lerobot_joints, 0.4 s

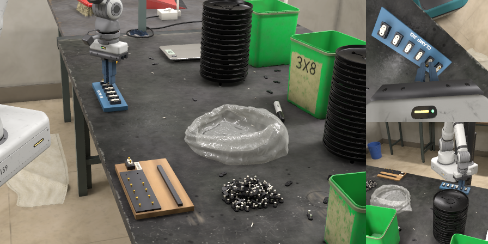R joints -68 23 116 0 41 -10, 235 427 804, 0 0 -100, -98 21 0, 9. Torso joints 356. Camera 919 -1003 1385, -27 87 -42, 95 31 3
{"j1.pos": -67.8, "j2.pos": 22.7, "j3.pos": 116.1, "j4.pos": -0.2, "j5.pos": 41.4, "j6.pos": -10.2, "grip.pos": 8, "t1.pos": 355.6}

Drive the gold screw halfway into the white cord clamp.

{"j1.pos": -67.8, "j2.pos": 22.7, "j3.pos": 116.0, "j4.pos": -0.3, "j5.pos": 41.5, "j6.pos": -65.7, "grip.pos": 9, "t1.pos": 355.6}
